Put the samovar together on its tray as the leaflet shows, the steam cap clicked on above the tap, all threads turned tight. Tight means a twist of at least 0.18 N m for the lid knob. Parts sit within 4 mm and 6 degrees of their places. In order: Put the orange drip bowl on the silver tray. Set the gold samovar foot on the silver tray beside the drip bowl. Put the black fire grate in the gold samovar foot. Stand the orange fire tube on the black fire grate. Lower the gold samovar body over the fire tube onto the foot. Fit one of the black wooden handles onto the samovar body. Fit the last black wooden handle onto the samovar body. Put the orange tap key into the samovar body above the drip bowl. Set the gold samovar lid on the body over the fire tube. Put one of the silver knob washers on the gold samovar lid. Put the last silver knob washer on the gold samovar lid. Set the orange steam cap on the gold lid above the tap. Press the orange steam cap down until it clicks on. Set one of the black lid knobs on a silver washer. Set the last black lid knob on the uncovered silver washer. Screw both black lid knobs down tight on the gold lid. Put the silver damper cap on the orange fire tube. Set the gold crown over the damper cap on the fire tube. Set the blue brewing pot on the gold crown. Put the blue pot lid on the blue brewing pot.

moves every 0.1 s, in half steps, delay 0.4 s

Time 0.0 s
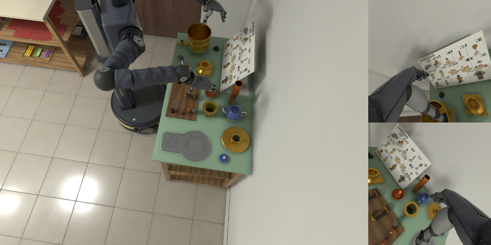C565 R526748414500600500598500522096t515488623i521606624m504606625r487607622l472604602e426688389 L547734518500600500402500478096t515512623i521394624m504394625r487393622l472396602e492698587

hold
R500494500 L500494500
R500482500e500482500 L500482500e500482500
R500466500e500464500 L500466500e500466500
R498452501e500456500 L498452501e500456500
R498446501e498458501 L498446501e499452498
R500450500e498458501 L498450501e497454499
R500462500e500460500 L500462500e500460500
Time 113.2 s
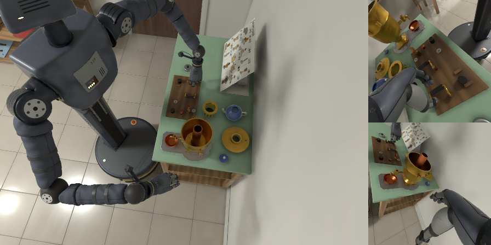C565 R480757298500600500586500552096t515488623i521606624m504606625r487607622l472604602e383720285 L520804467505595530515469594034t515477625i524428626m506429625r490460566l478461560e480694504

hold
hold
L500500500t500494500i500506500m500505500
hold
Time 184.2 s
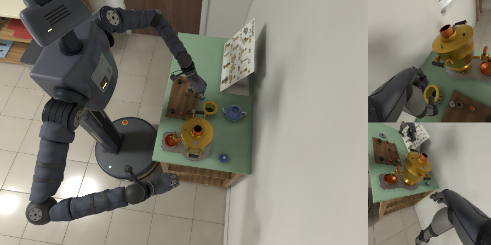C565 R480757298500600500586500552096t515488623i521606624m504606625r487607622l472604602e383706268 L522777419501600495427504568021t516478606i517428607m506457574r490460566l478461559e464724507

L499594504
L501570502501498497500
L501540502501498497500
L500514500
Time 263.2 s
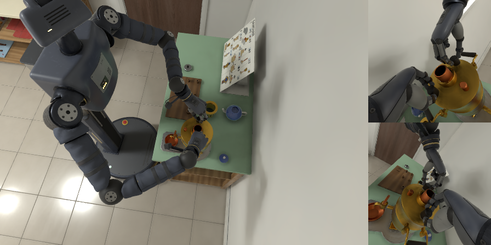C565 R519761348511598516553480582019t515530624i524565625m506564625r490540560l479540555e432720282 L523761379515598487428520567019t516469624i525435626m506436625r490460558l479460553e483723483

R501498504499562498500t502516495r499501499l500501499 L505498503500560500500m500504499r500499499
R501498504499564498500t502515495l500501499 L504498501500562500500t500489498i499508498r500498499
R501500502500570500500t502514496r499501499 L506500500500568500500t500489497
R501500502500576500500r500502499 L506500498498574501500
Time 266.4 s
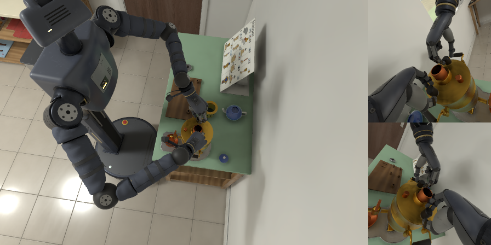C565 R519761348510598516550481585027t515526624i524568625m506568625r490541562l478540556e436718283 L523761379515598486426520564029t515475624i523431626m506431625r490459560l479460555e483726479

R501498502500470500500l501499500 L499500498502470499500r500502503
Lr500501503l501501503
L496500501
Rm499501500
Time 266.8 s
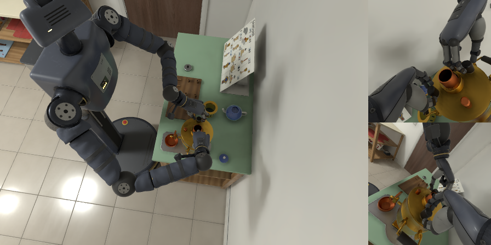C565 R520761348497598521487479597028t515526624i523569625m507568625r490541563l478540557e454715296 L523761378521598498402521506028t515475624i523431626m506432625r490459561l478460556e480735459

Lr500500501l500500501
R502502499 L502502499r500500501
R502502499 L502502499
Rm500501500
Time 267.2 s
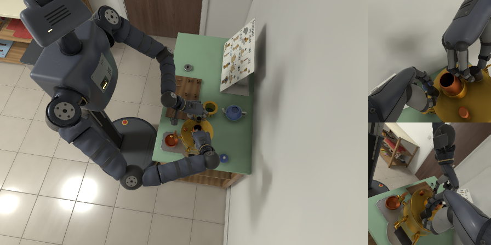C565 R519761348496598521480479596027t515526624i523569625m507568625r490541563l479539557e455715297 L523761379521598500402521499028t515475624i523431626m506432625r490460565l479461559e480736458

Ri501499500
hold
hold
R499500503t500503501i500499500m501496501r500499503l500500503 Lt500495500i500506500m500505500
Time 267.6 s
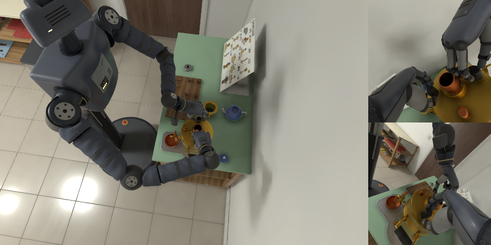C565 R520761348496598521480479596028t515526624i523569625m506568625r490541563l479539557e455715297 L523761379521598500402521499028t515475624i523431626m506432625r490460566l479461560e480736458

R499500503500502500500 L499500503500502500500
Rt500504500m500496500l500500502
R498500501500504500500i499497500m500498499 L499502503500504500500t501494499i500503499m500501499l500500499
R498500501500508500500t501508498i499494499m500496498r500500498l500500498 L501502502500508500500t501487496i499507497m500504498r500500497l501500498
R498500501500516500500t501510497r500500497l501500497 L499500503500516500500t501483495i499509497m500506497l501500497
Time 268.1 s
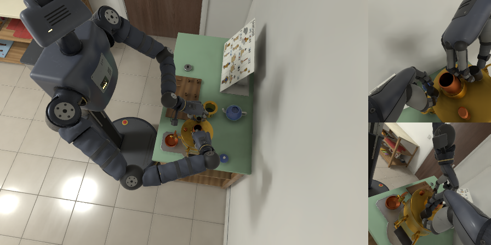C565 R520761348496598521481479596024t515527625i524568625m507566626r490540565l479539559e455715297 L523761379521598500402521500023t515473625i524434626m506435625r490460566l479461560e480736458

R497500499500542500500t502511497i499495499m500495498 L499498503500540500500t501485495i499508497m500505498r500500497
R496498499498568501500t502511497m499494498r500500497l501501497 L501498504500566500500t501483495i498511497m500508497r500500497l501500497
R494498500498578501500t502510497i499495498r500500497 L499498504500578500500r500500497e515456592
R494498500500580500500t502511497i499493498m499494497l501500498 L499496504500580500500t501483495i498512497l501499498
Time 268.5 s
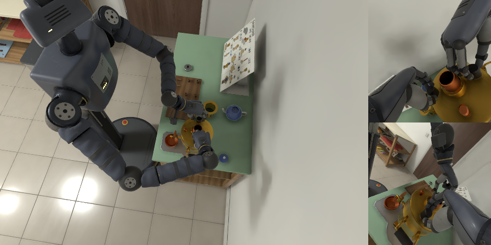C565 R520761348497598521487479597021t514529624i524566625m507565625r490540564l479539558e452716295 L523761379521598498402521507020t516471624i524435625m506436625r490460564l479461558e480735461

R496498501501578497500t502513496m500493497r500500497l500500498 L501498504500578500500t500483495r500500497l500500498
R496498501501574497500t502516495i499491498m500492497l500500498e448506475 L503498501498574501500t500484495m500507498l500500498
R497498503502570499500t502515496i499492498r500501497l500500498e458520493 L504498501498568501500
R497498505502566499500t502511497i499493498m500495498l500501498 L505498503498564501500t499486496i499510497m500506498r500499498l500499498
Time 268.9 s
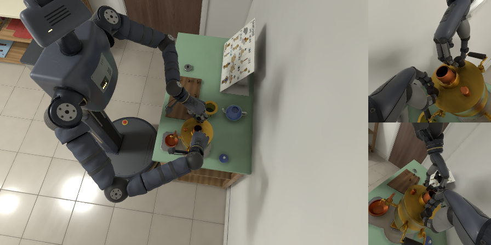C565 R519761348508598518540481590020t515530624i524566625m506565625r490540561l479540555e437719284 L523761379517598489419520555020t516470624i524435626m506436624r490460560l480461555e483727478

R499498504500562500500t503514496m500494498 L505498503498562501500t499487496i499509497m500505498
R499498503500560500500i498493498m500493497r499501499 L504498501500558500500t499488497i499508498m500504499
R499498503500560500500m500494497r499501499l500501499 L505498503500556500500r499499499l500499499
R501500502500564500500 L504500501501560502500t499488497
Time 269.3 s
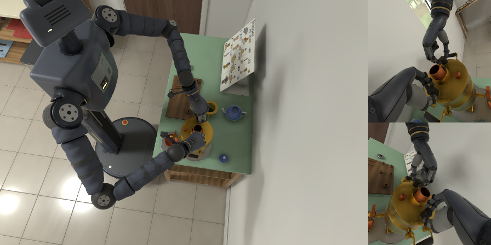C565 R519761348516598513575480562020t514530624i524565625m506564625r491540558l479540553e429721280 L523761379510598483452520586020t516470624i524435626m506437625r491460558l479461553e486717485

R503500503498570501500t503513496i499493498m500494498r500501499l500501499 L506500498501568502500t499489497r499498499
R503500503497576499500r500502499 L506500498498576501500t499491498i498508498m500504499l500499500
R503500501499580498500t502514496 L503500497498580501500t500492498i498507498
R503500501500570500500 L503500497498568501500m500503499
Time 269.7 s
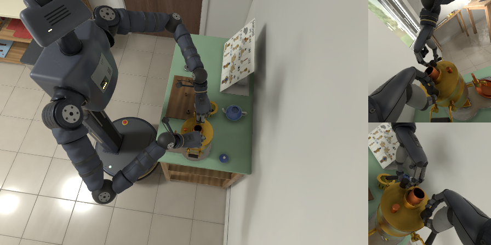C565 R518761348520598504596479518020t514530624i523566625m506564625r490541557l478541551e426733289 L524761379501598480498520598020t515470624i524435626m506436625r490459557l478459551e492707483

R503500501498538501500 L501500497500538500500t500494498i499506498m501502499
Rt503512496m500495498 Lt499495499m501501499
R498498501498502501500t503510497i499495498m500496498 Lr500500501
Rt503509498i499495499m500497499 Lt499492498m500502499
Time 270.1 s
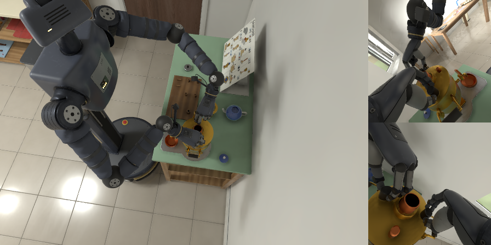C565 R519761349520598494591479465020t514530624i524566625m506564625r490543556l478542551e431744306 L525761379489598482549521585020t515471624i524435626m506436625r490458556l478458551e496710466

R500500500t502510498m500496499 Lt500490498m500503499
Rt502512497i499494498m500495498 Lr500499499
Lt501490498i499506499m500504499
Rt502510497i499494498m500496498 L498498501t501491498
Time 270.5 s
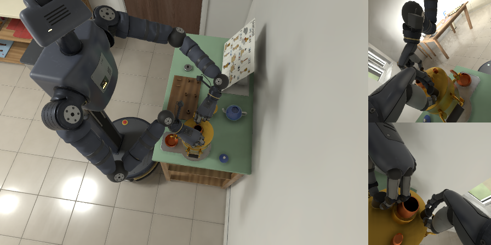C565 R519761349519598492589479460020t514530624i524566625m506564625r490543556l478542551e432744309 L525761379488598483553521582021t514472624i524435625m506436625r490458557l478458551e496709464

hold
Lt501493498m500503499
Rt503512497 Lt501494498i499506498
Ri498493498m500495498
Rt502512497 Lt501495499i499504499m500502499r500500501
R500500500500496500500t501505499i499497499m500498499 L499500503500498500500t500498500i500502500m500501500r500500501
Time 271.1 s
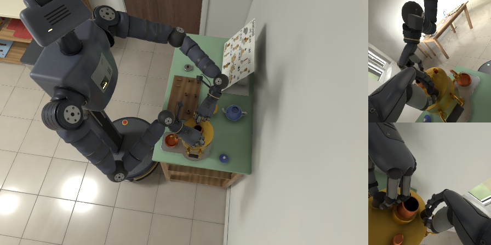C565 R519761349519598491589479460020t514530624i524566625m506564625r490543556l478542551e432744309 L525761379489598483553521582021t515471624i524435626m506436625r490457556l478458551e496709464

R501500502500494500500t500499500i501500500m500501500 L499500504500494500500t500500501i500499500m500499500r500500499
R501500502500490500500t500498500i501502500m500502500 L499500503500490500500t500502500i500498500m500498500r500500499
R501500502500486500500t500498500i500502500m500503500 L499500503500486500500t500503500i500497500m500497500
R499500498500460500500 L499500503500460500500t500503500i500497500m500497500
R499500496500428500500m500501500e471456411 L497500503499430498500t500502500m500497500e480496587
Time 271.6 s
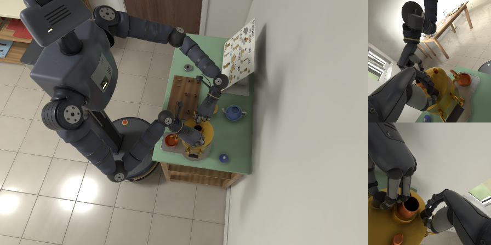C565 R519761349519598492590479462021t515529624i524566625m506565625r490543556l478542551e432744308 L525761379489598483552521583022t515472624i524434626m506435625r490457557l478458551e496710465

R496498495502422499500i500499500 L492500502499424498500
R496498495502432499500t500499500i500499500m500501500r500499502l500499501 L492498501500434500500
R499500496502440499500t500498500i500500501r500497503l501497503 L496498499498442501500
R501500497500442500500r500497503 L497500499498446501500i500499500r500500501e488500527
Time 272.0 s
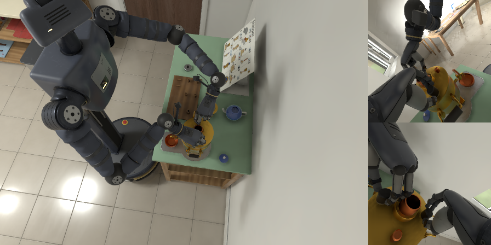C565 R520761349520598496596480483026t515527624i524568625m506568625r490543556l478542551e429739298 L525762379493598481532520593028t514475625i524431626m506432626r490457556l478458551e493710476

R501500497501442502500r500498503 L496500499498446501500i499500500r500502504l500500503
R501500497503442501500i500500499l500500502 L496500499500444500500r500501503l500501504
R501498497502442499500r500500502l500500502 L499498498500442500500t501500500m500501500l500501503
R503498495500438500500r500500502 L499500496500436500500r500500502
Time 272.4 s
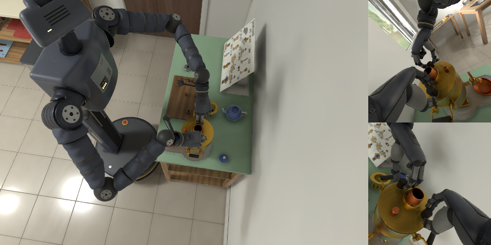C565 R519761348520598505594479527027t515526624i524568625m506569625r490542557l478541552e426731287 L524761379503598480490520597030t514475625i524430626m506431625r490457556l478458551e492706485

R505500496500434500500r500500502l501500502 L499500498500432500500l500500502
R506500498503426501500r500500502 L501500497500426500500r500500502
R504498501503414501500 L501500497501416497500r500500502
R504496501502406499500r500500502l500500501 L501500496501408497500r500500502
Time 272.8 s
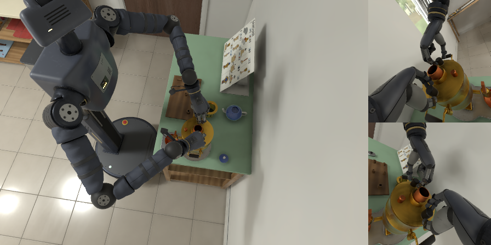C565 R519761348515598513571480568028t515525624i524568625m506569625r490540561l478539555e431719280 L523761379511598483447520582030t515475625i523430626m506431626r490458559l478459555e486717485

R506498500502406499500 L500500494502406499500r500501503l501500501e488546386
R504498501500426500500l500500501 L499500496503428501500i501501500r500501503
R501498502500464500500l500500501 L499500498502464499500
Ll500501501
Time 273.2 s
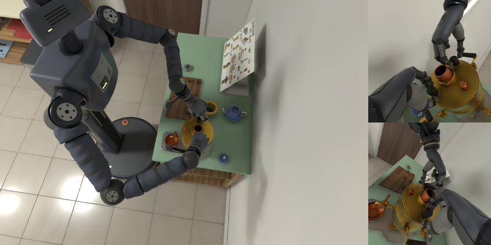C565 R520761348504598520522480596028t515525624i524569625m506569625r490540563l479539557e445717289 L523761379519598491411521540030t515475625i523430626m506431626r490459562l478459556e482731471

Lr500500501
hold
Ll501500501
Rm500501501
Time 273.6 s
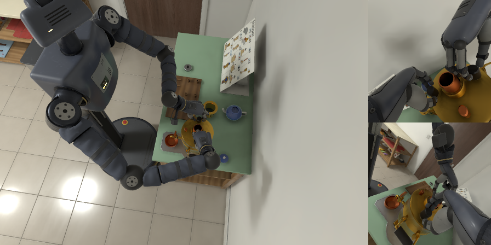C565 R521761348496598521481478596028t515525624i524569625m506568625r490540564l478539558e455715297 L524761379521598499402521500029t515475625i524431626m506431626r490460565l478459557e481734459

hold
Rm500501501 L500500500l500501501
hold
hold
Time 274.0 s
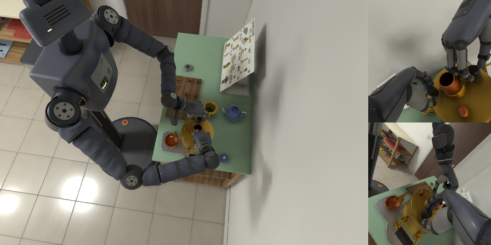C565 R520761348496598521481479596028t515525624i524569625m506568625r490540564l478539558e455715297 L523761379521598500402521500029t515475625i524431626m506431626r490460566l479460558e481734458

R501500502t500503501i500497501m500495500r500500502l501500502 Lt500495500i500506500m500505500
Rt500504501 L499500503
R501500502i500496500 L499500503500502500500t500499500i499503500m500501500
R500500500498502501500t501502499i500499499m500498498 L501500502500504500500t500493498i499504498m500503498r500500499l500500499
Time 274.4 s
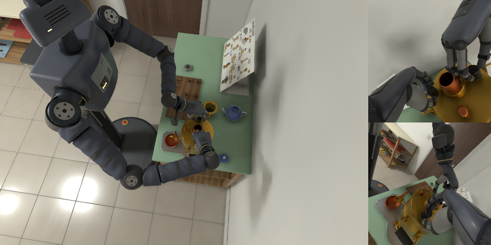C565 R520761348496598521481479596028t515525624i524569625m506569626r490540564l478539558e455715297 L524761379521598500402521500029t515475625i524431626m506431626r490460566l479461559e481734458

R500500500500508500500t501508498i499497499m500496498r500500498l500501498 L501500502500508500500t501487496i498507497m500505497r500500497l501500497
R497500499500516500500t501510497i499496499m500495498r500500497l500500497 L499500503500516500500t501485496i499508497m500506497
R496500499500542500500t501510497l501500497 L499498503500540500500t501483495i499510497m499507497r500500497
R494500500499568498500t501511496i499494498m500493497r500500497l501500497 L499498503500566500500t501481494i499512497m499508497r500500497l501499497e512468582
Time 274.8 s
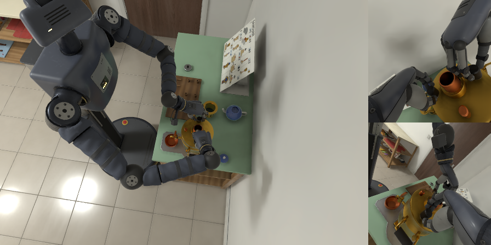C565 R520761348496598521481479596023t515528625i524566626m506565626r490540566l479539560e455715297 L524761379521598500402521501023t515473625i524435626m506434626r490460566l479461560e481734459

R494498500499580498500t502513496i499493498m500492497r500500497 L499498504500578500500
R494498500500580500500t502514496i499492498l500500498 L499496504500580500500t501481494r500500497
R496498499500578500500t502518494i498491497m499490496r500500497l500500498 L501498504500578500500t500482494r500500497l500500498
R496498501500576500500t502519494i498490497l500500498e447508473 L503498503498574501500t500484495i498510497m500507498l500500498
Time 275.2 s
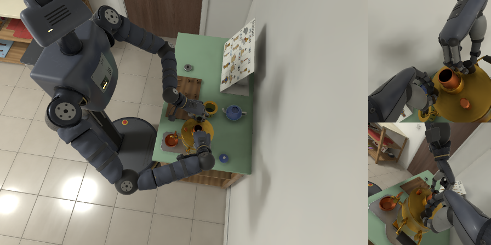C565 R520761348502598520510480597021t515530624i524566625m506565625r490540563l479539557e446718289 L524761379520598494407521529020t516470624i524435625m506436624r490460562l479461556e482731469

R497498503502570499500t502519494m499489496r500501497l500501498e457524491 L503498503498568501500t500486496r500499497l500500498
R497498503501564497500l500501498 L503498503498562501500i498509497l500499498
R497498503499560498500t502516495i499492498m500492497r500501498 L503498503498560501500t500487496m501506498
R499498503500558500500t501512497i499493499m500494498l500501498 L505498503500558500500t500488496i498508497r499499499
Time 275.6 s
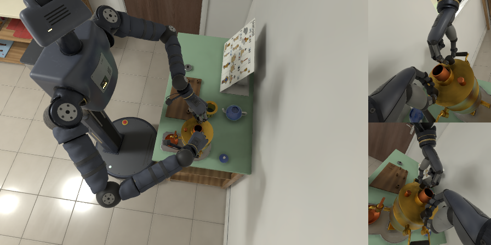C565 R519761348512598515562481576019t515530624i524565625m506564625r490540560l479539554e432719281 L523761379513598485438520575019t516470624i525436626m505435625r490460559l479460553e485720484

R501498502500558500500i499494499r499501499 L507498502500554500500t500489497i498508498l500499499
R500500500499560498500i499493498r499501499l500501499 L506498500500556500500m500505498r499499499e510506472
R500498500499568498500t501511497i499494498 L506498498500566500500t500488497m500506498r500498499e503534453
R501498502500574500500t501510497i499495498m501495498r500501499l500501500 L504500499499574503500
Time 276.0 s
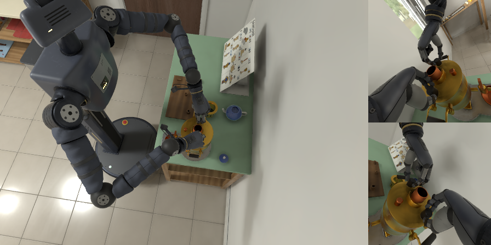C565 R519761348518598508589480541020t515530624i524565625m506564625r491541557l479540552e427726283 L524761379505598481477520595020t516470624i525436625m506435625r490459557l479459551e491707486

R503500501500580500500t501509498i499495499r500502499 L503500497499578503500
R503502501497574499500 L503498497498572501500
R501500502497544499500t501512497i499494499m500494498 L501498497499544498500t499489497i498508498m500505499
R498498501498514501500t501514496 L497498499499516498500i498507498
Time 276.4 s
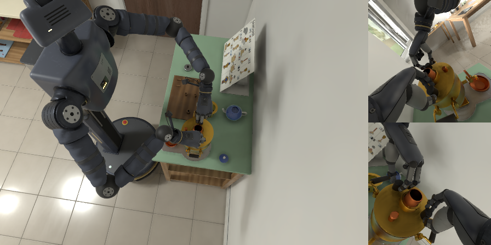C565 R519761349520598499598480493020t515529624i524565625m506564625r490542556l478542551e428738296 L525761379495598480522520595020t515470624i524435626m506435625r490457556l478458551e493711476

R498498501t502514496i499494498 Lt499490497m500504499
Rt502513496 Li499506498
Rt502512497 Lt500491497m500504498
Rt502508498i499496499m499495498
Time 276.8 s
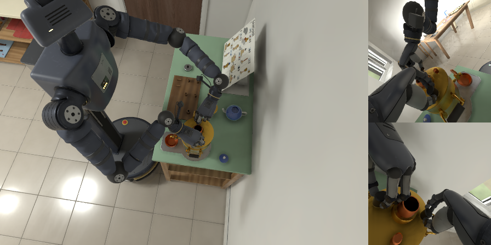C565 R519761349519598492589479460020t514529624i524565625m507564625r490543556l478542551e432744308 L525761379489598482553521582020t515471624i524436626m506436625r490457556l478458550e496711464

hold
Lt501487497i499506498m500505498
Rt502509498 L499498503t501484496i499508498m500506498
R500498500t502510498 Lt501483496
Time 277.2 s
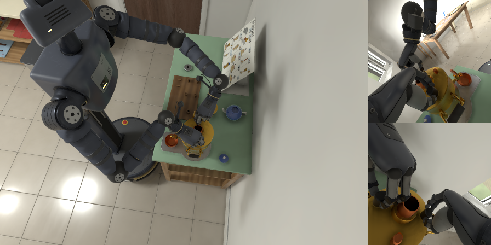C565 R519761349519598492590479460020t514529624i524565625m506564625r490543556l478542551e433744308 L525761379489598482553521582020t515471624i524436625m506436625r490457556l478458550e496711464

Ri499495499
Lt501487496
Rt501508498i499496499m500496499 Lt501490497i498506498m500505498
Rt500503499i500498499m500498499 L500498500t500496499i499503499m500502499
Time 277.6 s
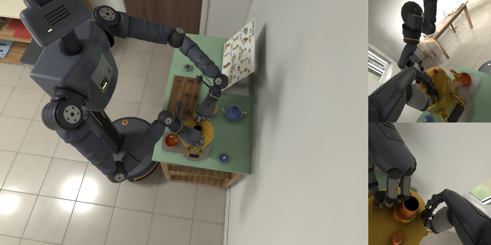C565 R519761349519598492590479461021t514529624i524565625m506564625r490543556l478542551e433744308 L525761379489598482553521582020t515470624i524436626m506435625r490457556l478458550e496711464

R501500502t500499500i500501500m500501500 L503500501500498500500t500501500i500499500m500499500
R501500502500494500500t500498500i500502500m500502500 L503500501500494500500t500502500i500498500m500498500
R499500503500486500500t500497500i500503500m500503500 L501498502500488500500t500503500i500497500m500497500
R497500499500460500500i500503500m500503500 L499500503502460499500t500503500i500497500m500497500e490500554
R497500497500428500500i500501500 L497502503502430499500
R496498495502422499500m500502500r500499501l500499501 L492500502500424500500m500498500
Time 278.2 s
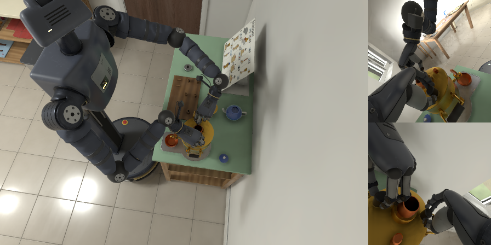C565 R519761349519598492590479461023t514527624i524566625m506565626r490543556l478542551e433744308 L525761379489598482552521583022t515472624i524435626m506434625r490457556l478458550e496711464

R499498496502430499500r500499502l500500503 L492498501498432501500
R501500496502436499500t501500500r500498506l500499504 L496498499498438501500
R501500497500440500500r500499504l501498506 L497500499498442501500e487500532
R501500497500442500500r500498506 L496500499498444501500
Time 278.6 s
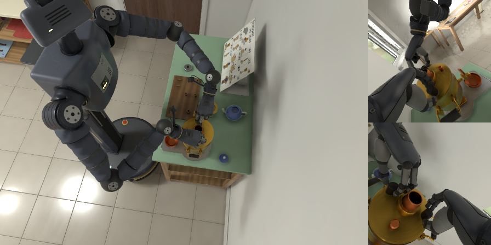C565 R519761349520598500598480503028t514525624i524569625m506568626r490543556l478542551e427737294 L525761379498598481513519597029t515475624i524431626m506430625r490457556l478458550e492710479

R501500497503440501500m501500500r500499505l500499502 L496500499500442500500i500499500m500501500r500502504l500501503
R501498496503438501500l500500502 L497498499500440500500
R502498493500436500500 L499500498500434500500m500502500r500501504l500501503
R505500496500432500500r500500501 L501500497500430500500r500500502
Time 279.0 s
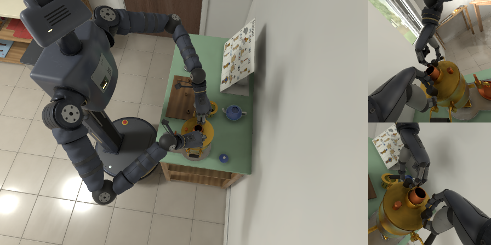C565 R519761349519598508589480541029t515525624i524568625m506569626r490541561l478540556e426729285 L524761379505598480476520595029t515475624i524431626m506430625r490457556l478458550e490709486

R506500498501422502500 L501500497499422498500
R504498501503412501500 L501500497501414497500m500502499l501500501
R504498501504406499500 L501500496502408499500
R504498501502408499500l501499501 L501500496502410499500
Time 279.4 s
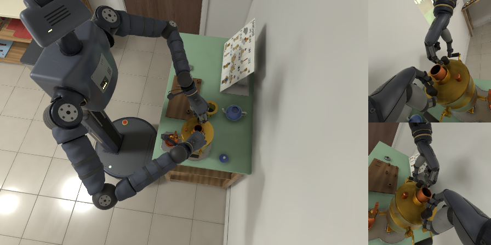C565 R519761348512598516556480581029t515525624i524569625m507569626r490540566l478540559e433718281 L524761379514598485431520570030t515475624i524430626m506430626r490458560l478460554e485722483

R504498501500438500500 L499500496502438499500i500501499m500499500r500501501l500501501
R501498504500474500500 L497502499502474499500i499501499r500501503l500501503
Lr500502503l500501504
Lr500501503
